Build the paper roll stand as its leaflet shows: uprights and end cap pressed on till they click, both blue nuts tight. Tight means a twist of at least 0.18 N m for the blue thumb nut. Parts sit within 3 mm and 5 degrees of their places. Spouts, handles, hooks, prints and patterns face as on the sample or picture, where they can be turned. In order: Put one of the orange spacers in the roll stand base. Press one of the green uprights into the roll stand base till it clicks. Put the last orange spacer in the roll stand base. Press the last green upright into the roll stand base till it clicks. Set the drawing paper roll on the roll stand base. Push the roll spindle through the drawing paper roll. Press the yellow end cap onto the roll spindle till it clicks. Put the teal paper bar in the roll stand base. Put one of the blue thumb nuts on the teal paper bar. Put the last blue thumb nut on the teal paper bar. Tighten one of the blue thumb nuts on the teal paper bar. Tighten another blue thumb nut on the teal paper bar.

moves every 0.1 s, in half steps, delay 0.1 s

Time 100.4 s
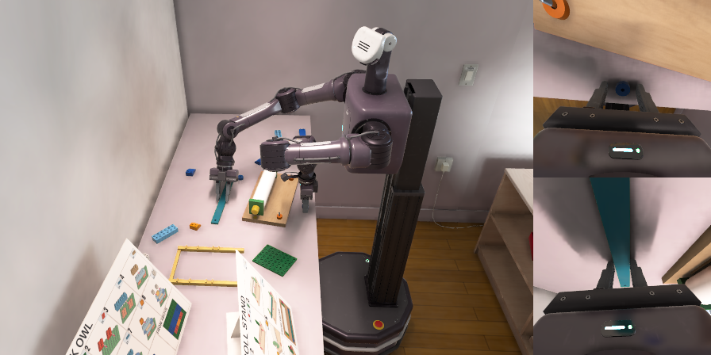C537 R453794598493586450599500485027e522714666 L537795589500600500504500600051e508692531

hold
R503486499 L501488498
R503464499 L501470494
R503436499 L501448489
R507410499 L502428486
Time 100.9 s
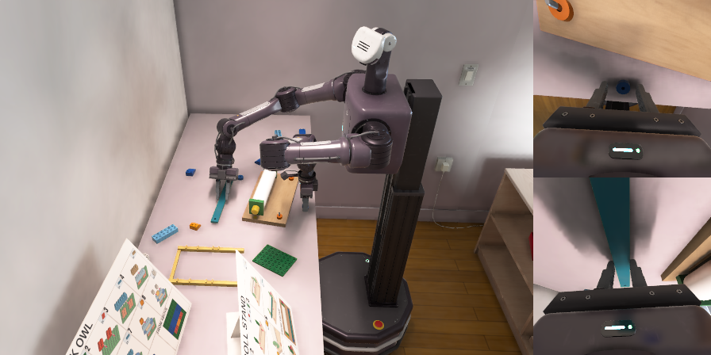C537 R453789598492586450599500485027e522711669 L537790588500600500504500600051e508688529

R521400499500502500500 L501430470
R542406500e511470543 L499450445
R569432499500502500500e522484552 L500474438
R594468498500502500500 L501490452
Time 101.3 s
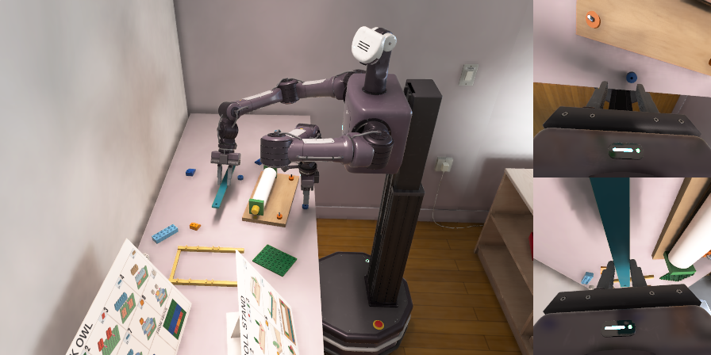C537 R458771598492587451599500484027e524707676 L537778581500600500504500600051e509681521

R611494499499502497500 L500498471
R612498502498502499500 L500500487
R612500502500502500500 L501500494
R614500498
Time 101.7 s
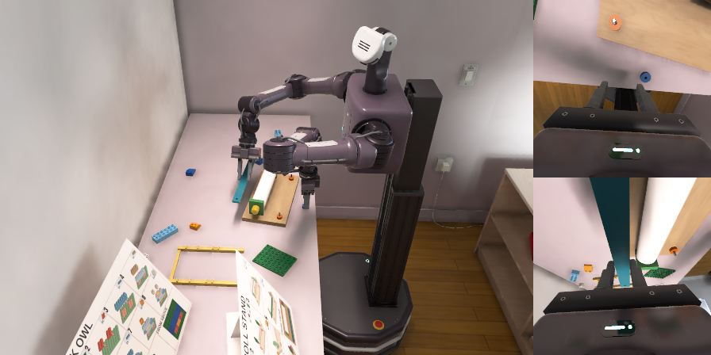C537 R479767598490587451598500481027e533709689 L537777574500600500504500600051e510680513

R614500498501502498500
R612502497e539502534
R603516497498502499500e541504530
R584542500498502499500
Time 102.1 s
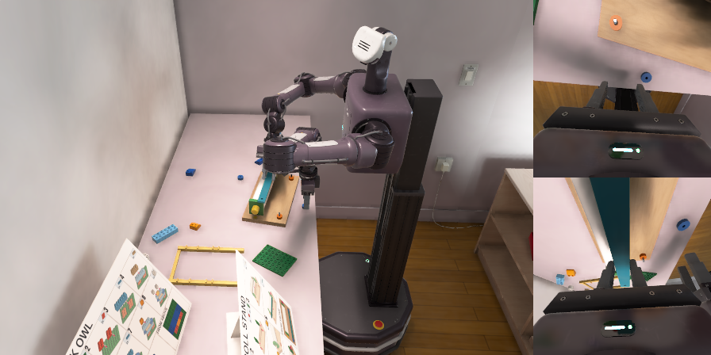C537 R504767598490587452598500480027e543711698 L537777574500600500504500600051e510680512

R560554499500502500500
R531548499
R513532500
R504516500
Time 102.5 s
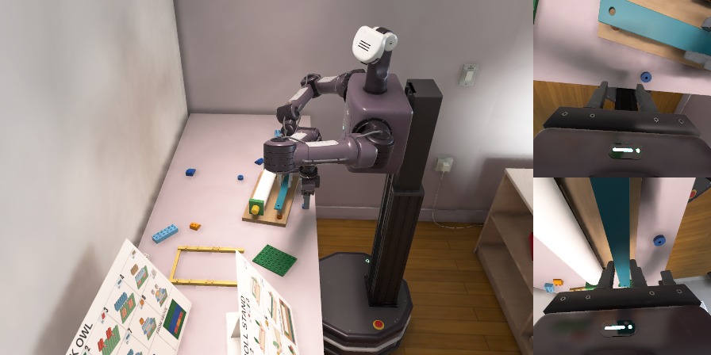C537 R517777598489587451598500478027e551715702 L537777574500600500504500600051e510680512

R503506499
hold
hold
hold
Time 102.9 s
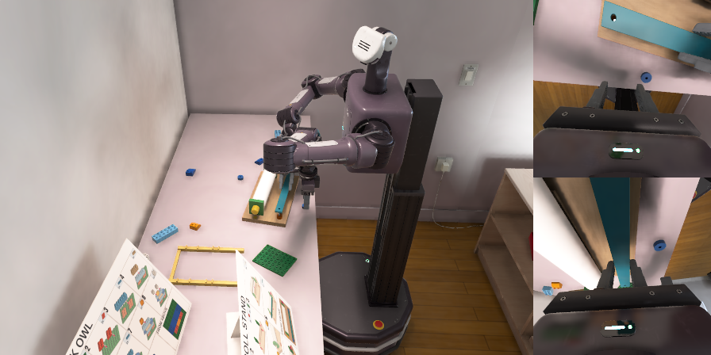C537 R518780598489587451598500478027e552716702 L537777574500600500504500600051e510680512

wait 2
R503506499501502498500
R503516499
R503522499503500499500
R503522499
R502522501
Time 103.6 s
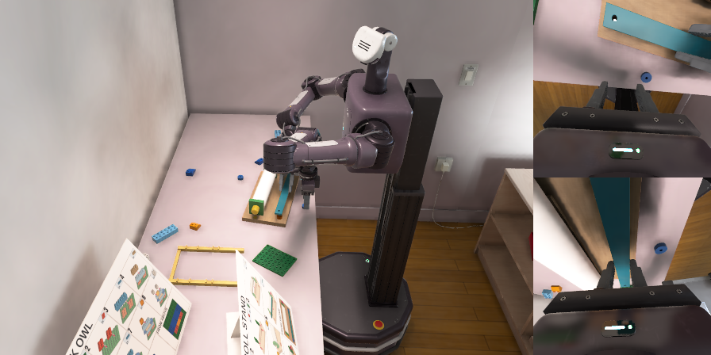C537 R518783598490587452597499478027e552717701 L537777574500600500504500600051e510680512

R503520499
R503512499
hold
hold
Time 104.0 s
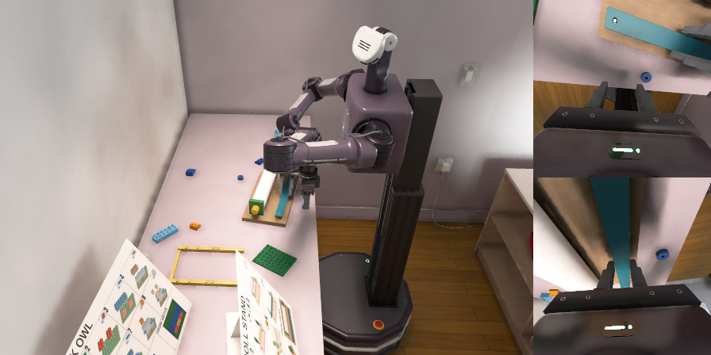C537 R518787599490587452597500478027e553718701 L537777574500600500504500600051e510680512

hold
R501500498
hold
hold
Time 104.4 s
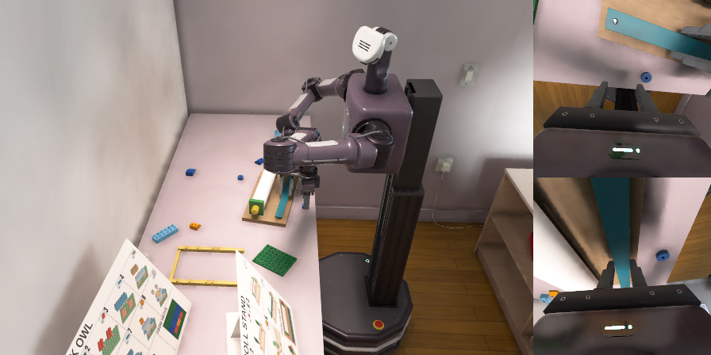C537 R518787599490587453597500478027e552719701 L537777574500600500504500600051e510680512

hold
R501500498499500502521
hold
hold
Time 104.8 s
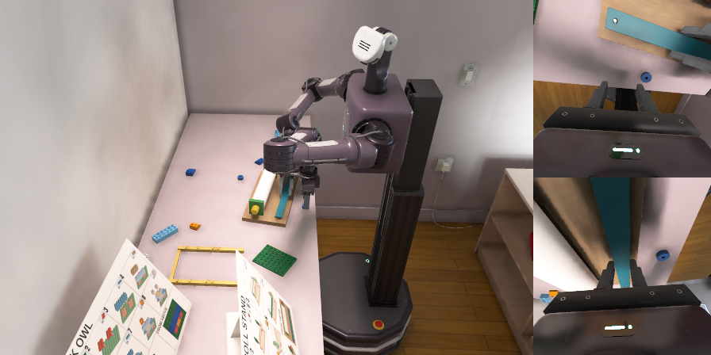C537 R518787599489587453597500478027e552719701 L537777574500600500504500600051e510680512

R501500498498500499500
hold
hold
R503490499
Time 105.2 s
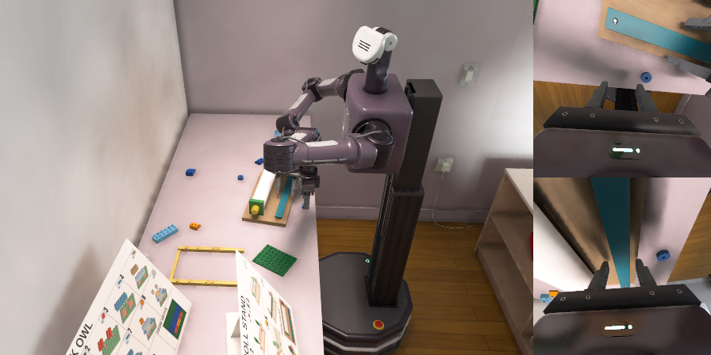C537 R518787599490587452597499478048e553719701 L537777574500600500504500600051e510680512

R503468499
R496446505503502499500 L503502508
R478430518507508494500 L504508529
R455428534511514490503 L504516548
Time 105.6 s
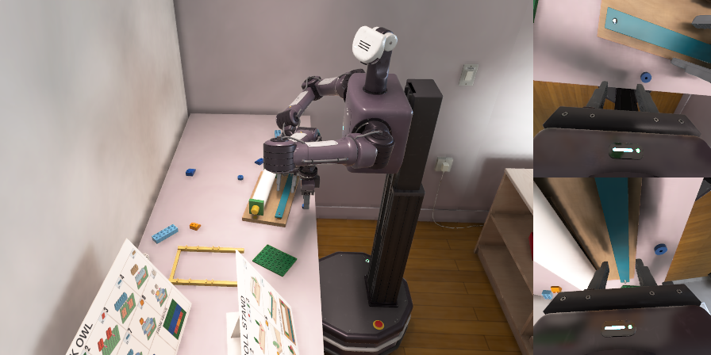C537 R517781599489587453597499477048e551716701 L537777575500600500504500600051e510680513

R436446552518520486500e453452487 L504528566e491520571
R421468565520526485500e451438486 L505542564
R414486570522528486500e452430484 L505556537
R412498569524528487500e453432478 L503558512503500499500
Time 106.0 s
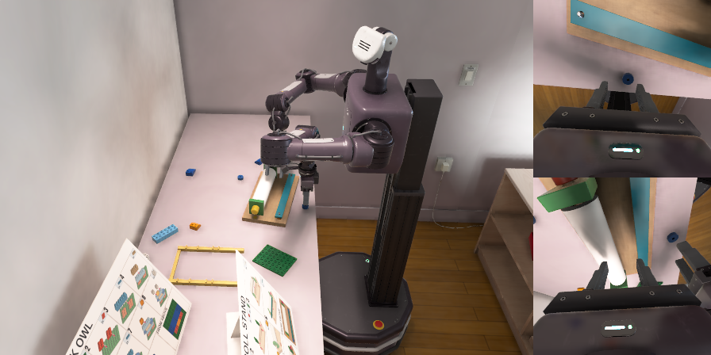C537 R504769610492593465592494462051e543706699 L537784587500600499504501600051e508685528

R413502568524528487500e453436469 L503548499
R416508567523528489500e453436463 L502530496502500501500
R420524567525528489500e452446451 L503512499
R429542562524528491500e451460444 L503502499
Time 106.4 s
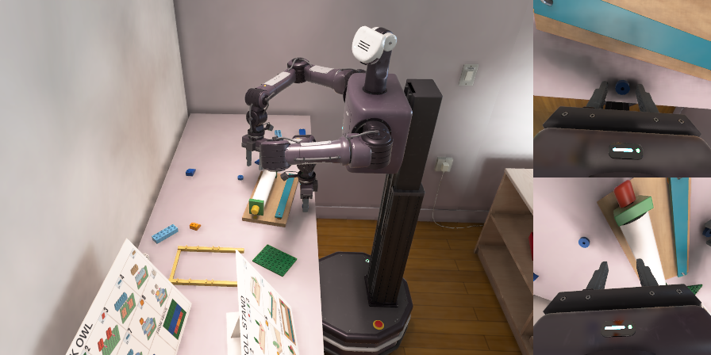C537 R484770625496598483582493443051e533691694 L537794589500600500504500600051e508692531

R441562550520526494500e455480441
R456572537517520497500e465512446
R478570518510510498500e475530460
R497566505e486532474
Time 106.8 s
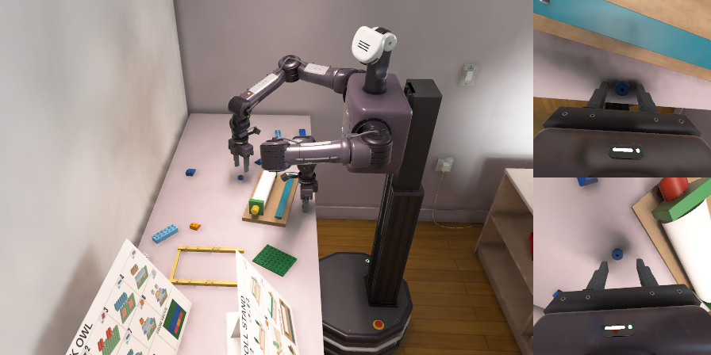C537 R470782637500600498569499427051e524687682 L537795589500600500504500600051e508692531

R503550499e492526483
R504534497
R504516497
hold
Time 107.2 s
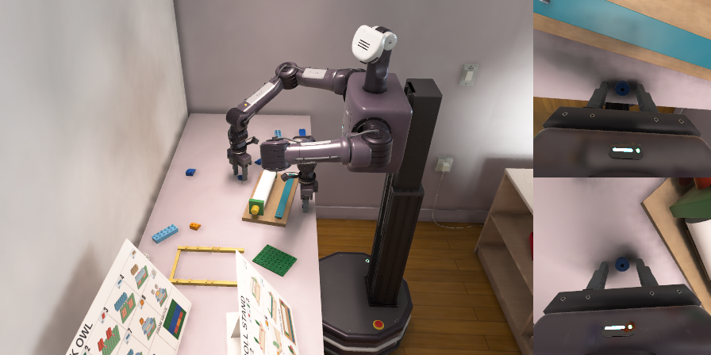C537 R470794638501600500568499427051e522692679 L538795589500600500504500600051e508692531

hold
hold
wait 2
R503498499502500501460 L502500501499500502460
R503498499502500501460 L502500501499500502460
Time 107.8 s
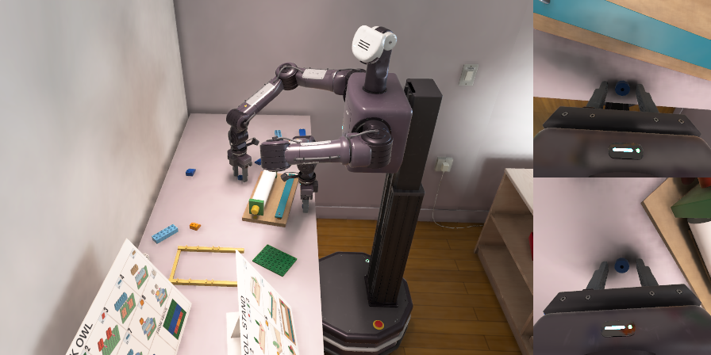C537 R470795638500600500568499427051e522693679 L537795589500600500504500600051e508692531

R503498499500500500460 L503498499500500500460
L503498499500500500460
R501498498500500500460 L503500499500500500467
R501498498500500500470
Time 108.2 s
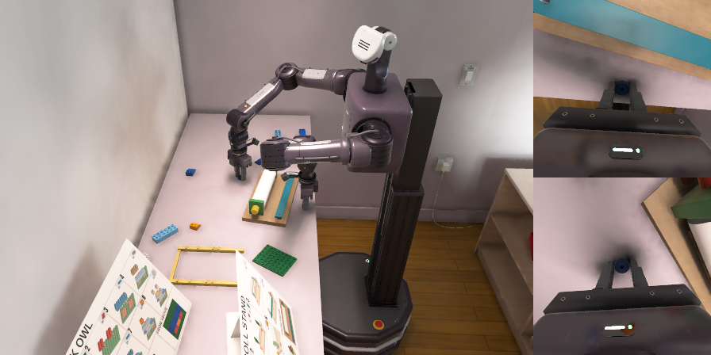C537 R470795638500600500568500427025e522693679 L538795589500600500504500600025e508692532

L501500498
hold
R503494499 L501496498
R503476499 L502476496
R503454499 L498454495
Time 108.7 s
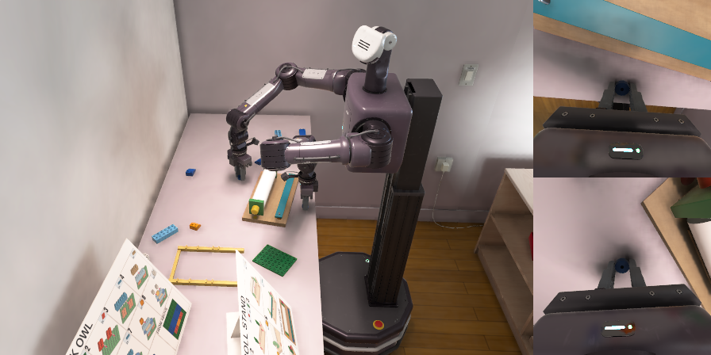C537 R469793638500600500568500427024e523692679 L537793589500600500504500600025e508690531

R505426498500496500500 L483438485500492500500
R508406497500490500500e506444511 L463434471501484498500
R518402495500478500500e509420509 L439454456501474498500
R531412495500468500500e514424509 L420478445500466500500
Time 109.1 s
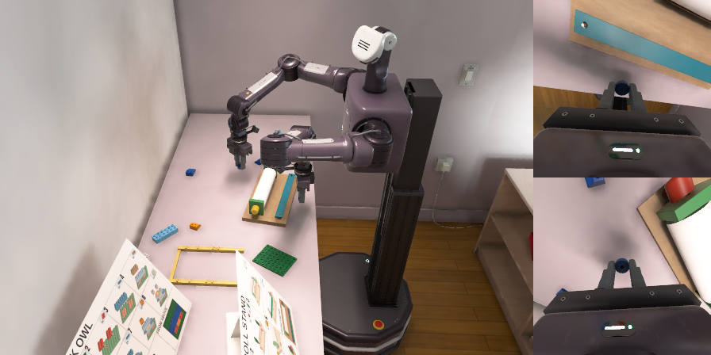C537 R471777638500600500572500431024e524684682 L531781585500600500495500600025e508684524

R559440492501464498500e523448522 L413490441500464500500
R583470492501464498500 L420494445499466502500
R601490492500464500500 L438496458499472502500
R606498490500464500500 L460496472499474502500
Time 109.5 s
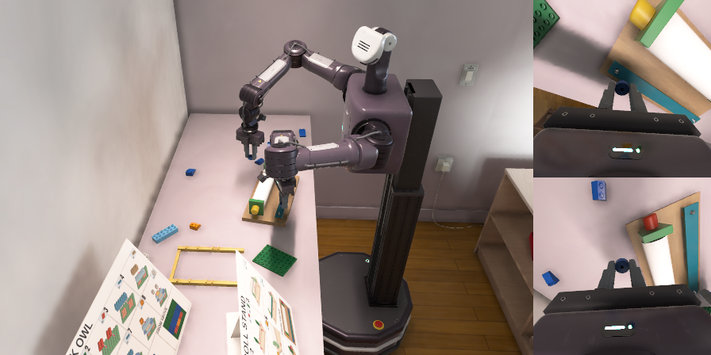C537 R484766636500600500588500453024e530672688 L513779573500600500469500595025e512681507

R609498489500462500500e529496531 L480496486500446500500
R609500489500462500500e528494526 L494498495500412500500
R606506490501462498500 L501500498500396500500e500508500
R597514490501464498500 L503500499500394500500e498494508
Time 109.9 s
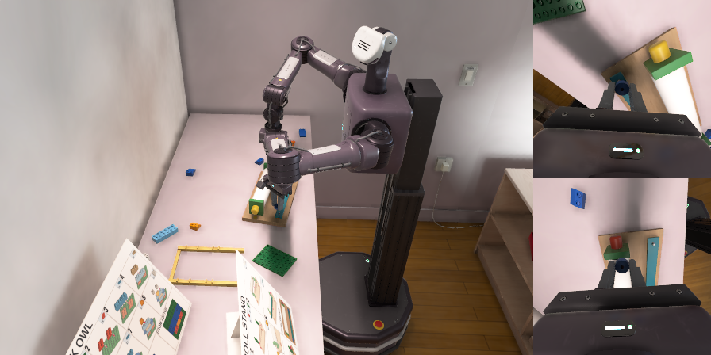C537 R508766634499600500598501480024e537671696 L509779570500600500428500569025e513682502

R574532493500466500500 L502498501498394499500
R554550494500468500500 L502498501500392500500e500510500
R530550497500474500500e490538498 L503500499500392500500e502496501
R514540498500476500500 L501500498500392500500
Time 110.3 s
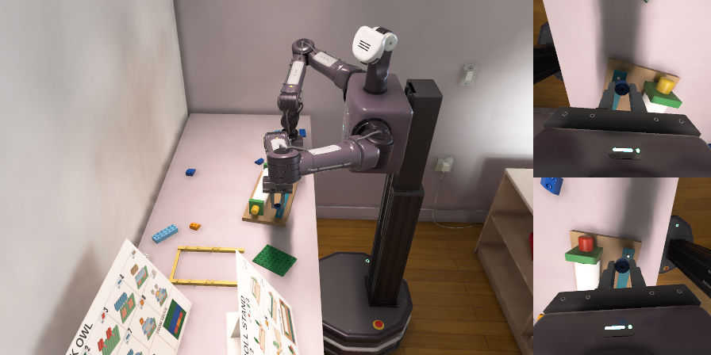C537 R523776633500600500600500507024e538677698 L509779570500600500401500484025e513682503

R507520499500448500500 L502498501500392500500e499504502
R504506500500414500500 L503500499500392500500e499494502
R501498498500398500500 L503498499500394500500e499498502
R501498498500394500500 L503498499500402500500
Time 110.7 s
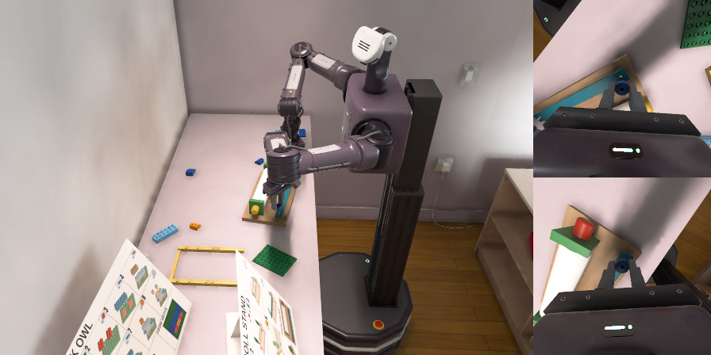C537 R524779633500600500586500551024e537678698 L509779571500600500435500424025e513682503

R501498498500394500500 L501500498500438500500
R501500498500394500500e497488496 L501500498500476500500
R503498499500394500500
R503498499500394500500 L503498499
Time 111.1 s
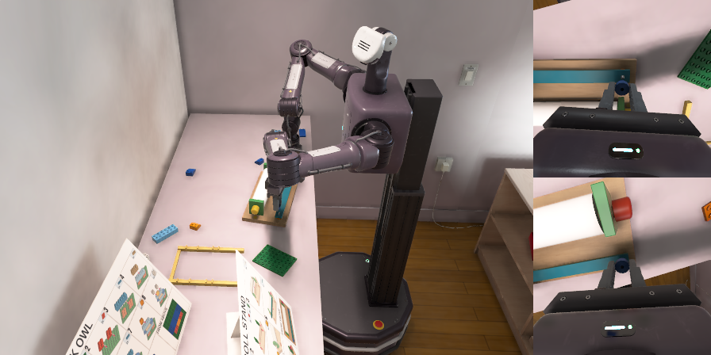C537 R523779633500600500523500597024e537675697 L509779571500600500469500405025e513684502

R502498501499394502500e502506501
R500498500499394502500
R503498499500394500500
R503500499502394501500
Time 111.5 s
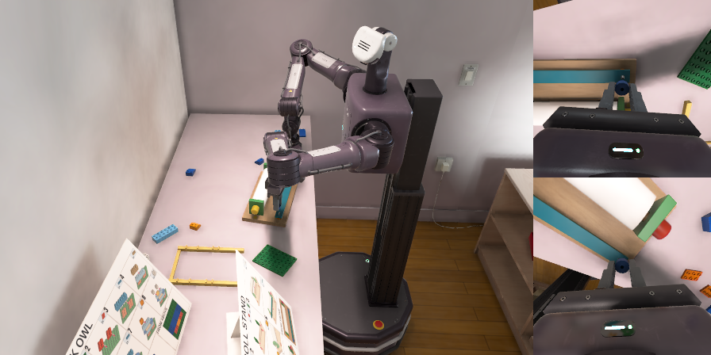C537 R524779633500600500438500578024e537674696 L509779571500600500469500405025e513684502

R501500498500394500500
R501498498500396500500e501502503
R503498499500396500500e502514505
R504498500500394500500
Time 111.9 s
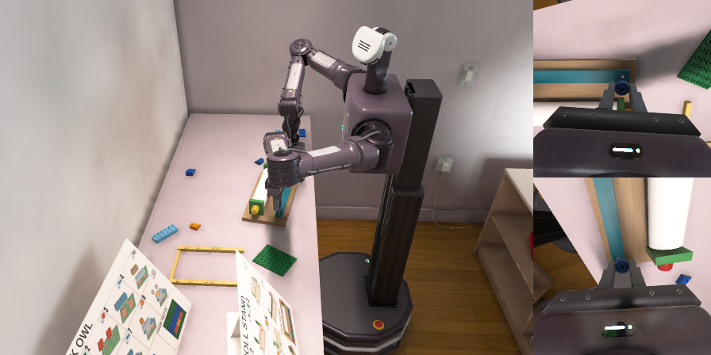C537 R523779633500600500402500520024e537674696 L509779570500600500469500405025e513684502

R502498501500394500500
R503500499500394500500
R501500498500396500500
R501498498500404500500
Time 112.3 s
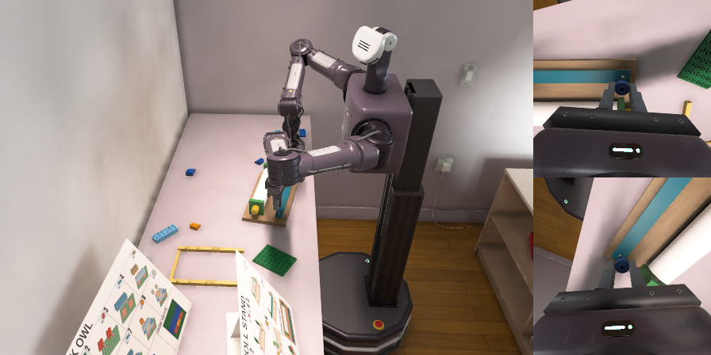C537 R524779633500600500418500443024e537674696 L509779571500600500469500405025e513684502

R502498501502440501500
R502498501502476501500
R503498499500494500500
hold
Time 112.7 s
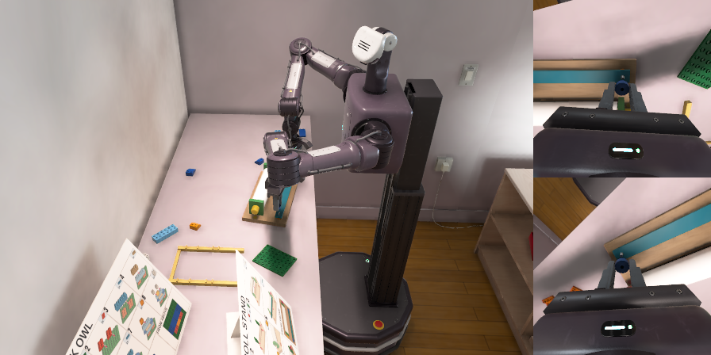C537 R524779633500600500444500417024e536673695 L509779571500600500469500405025e513684502

hold
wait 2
R509508495499500502500e494500493 L509506495
R514516493 L516514494
R510518493 L513518495e499506502
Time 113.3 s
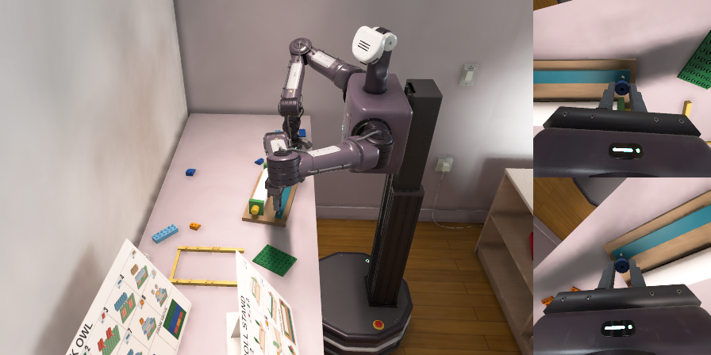C537 R524779633500600500444500417024e536673695 L510779570500600500469500405025e513684502

R504518497 L505518498
R502518501 L500518500
R502516501 L500516500
L503508499
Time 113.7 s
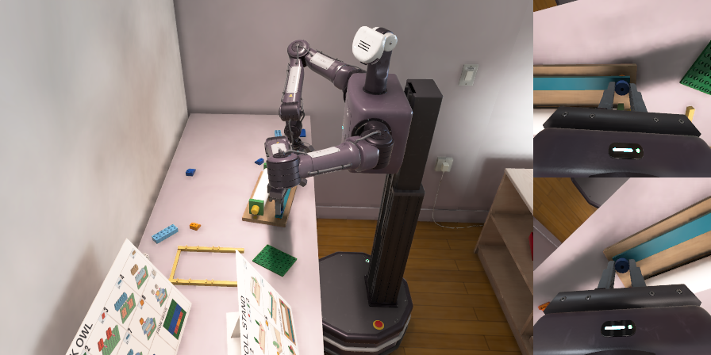C537 R525784632500600500444500417024e534675694 L511783570500600500469500405025e513686502

R503502499
hold
hold
hold
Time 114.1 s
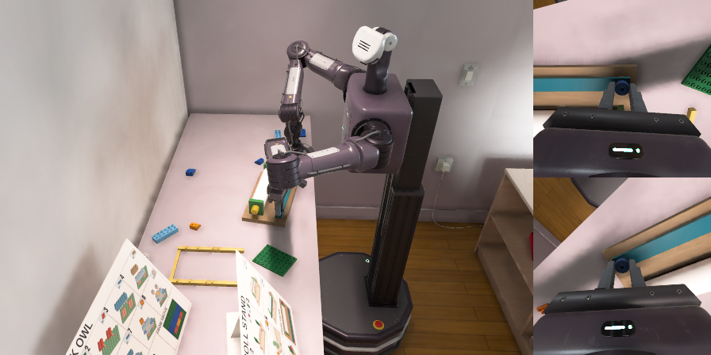C537 R525785632500600500444500417024e534675694 L511785570500600500469500405025e513686502

hold
R503502499500544500500 L503500499500544500500
R501502498500590500500 L503500499500588500500e497480505
R501502498500608500500 L503500499500602500500
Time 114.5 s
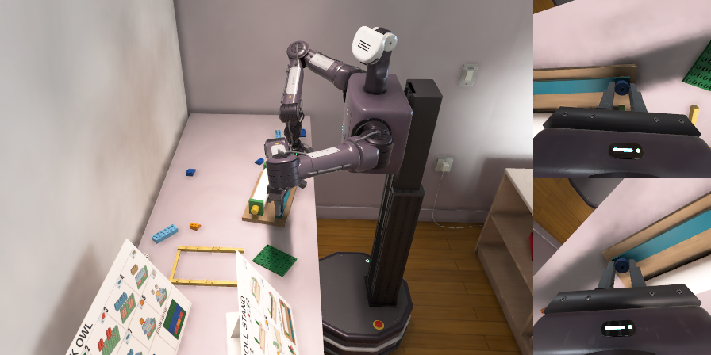C537 R525785632500600500434500425024e534676694 L511785570500600500456500410025e513686503

R503502499499610502500 L503500499500604500500
R503502499499610502500e504514506 L503500499500604500500e497478512
R503502499498610499500 L503500499500604500500
R503502499498610499500 L503500499502606501500
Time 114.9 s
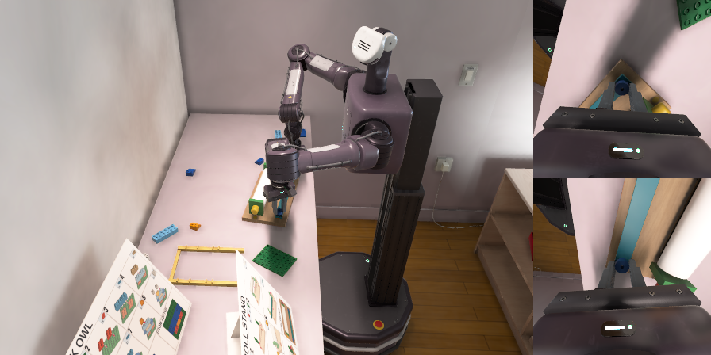C537 R525785632500600500400500506024e535680696 L511785570500600500403500476025e512680505

R503502499499610502500 L503500499502606501500e499476511
R503502499497610501500 L503500499500604500500
R503502499497610501500e503514504 L503500499500604500500
R503502499498608499500 L503500499502604501500
